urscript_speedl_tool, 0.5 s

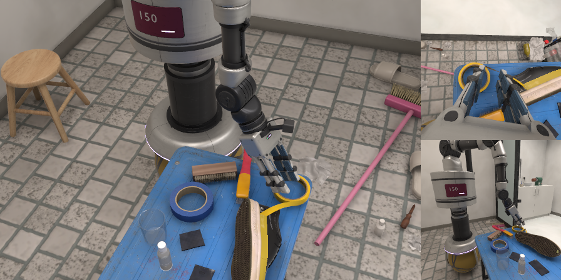R 130 898 750, 42 85 -32, -60 0 -80, 34. Camera 986, -4 71 71, 100 5 0

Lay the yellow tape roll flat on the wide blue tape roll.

speedl(in_tool([-0.027, -0.002, 0.077, 0.00, 0.00, 0.00]), a=5)
rq_move(183)
